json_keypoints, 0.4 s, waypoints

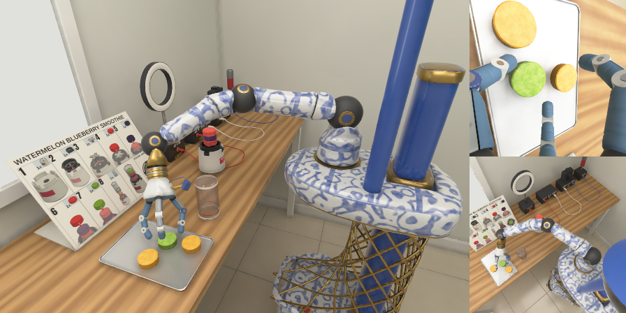R 438 508 56, -39 49 -78, 44 84 31, 84, tips 0 -50 147, 44 25 147, -43 25 147. Base. Camera 2 920 585, 40 -79 -47, -90 -44 -3
{"arm": {"points": [485.0, 449.8, 150.2, 415.5, 464.4, 40.3, 461.1, 552.5, 72.6], "thumb": [0.0, -50.1, 147.1], "index": [43.7, 25.2, 147.0], "middle": [-43.3, 24.8, 147.0]}, "base": [0.0, 0.0, 0.000]}

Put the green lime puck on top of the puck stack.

{"arm": {"points": [481.8, 452.9, 127.2, 418.1, 478.7, 21.3, 452.4, 544.7, 45.7], "thumb": [0.0, -36.2, 147.1], "index": [32.5, 18.6, 147.1], "middle": [-32.2, 18.2, 147.1]}, "base": [0.0, 0.1, 0.000]}
